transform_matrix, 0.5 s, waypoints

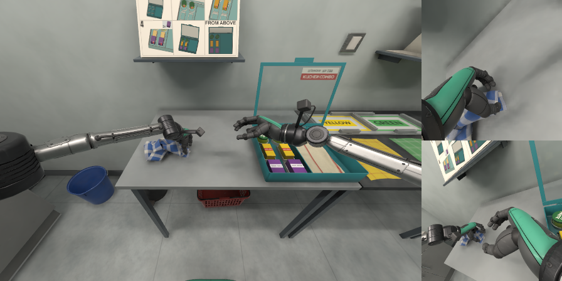R 546 -99 190, -1 93 -37, 100 1 0, 41, tips 15 19 124, 24 75 125, 6 75 126, -10 40 66, -21 39 60. L 629 112 30, 1 0 -100, -99 11 -1, 40, tips 15 -19 125, 24 -74 125, 6 -74 125, -10 -40 66, -22 -39 59. Base. Head 0 33. Camera 150 0 491, 76 0 -66, 0 -100 0
right matrix: -0.003 1.000 -0.014 0.546 0.373 0.015 0.928 -0.099 0.928 -0.002 -0.373 0.190; gripper: 0.041; thumb: 0.015 0.019 0.124; index: 0.024 0.075 0.125; middle: 0.006 0.075 0.126; ring: -0.010 0.040 0.066; little: -0.021 0.039 0.060
left matrix: -0.109 -0.994 0.012 0.629 -0.994 0.109 -0.001 0.112 -0.001 -0.012 -1.000 0.030; gripper: 0.040; thumb: 0.015 -0.019 0.125; index: 0.024 -0.074 0.125; middle: 0.006 -0.074 0.125; ring: -0.010 -0.040 0.066; little: -0.022 -0.039 0.059
base: 0.000 0.000 0.000
head: 0.002 0.575

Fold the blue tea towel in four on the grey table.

right matrix: -0.004 1.000 -0.015 0.545 0.373 0.015 0.928 -0.100 0.928 -0.002 -0.373 0.190; index: 0.024 0.074 0.126
left matrix: -0.109 -0.994 0.014 0.628 -0.994 0.109 -0.001 0.112 0.000 -0.014 -1.000 0.016; little: -0.021 -0.039 0.059
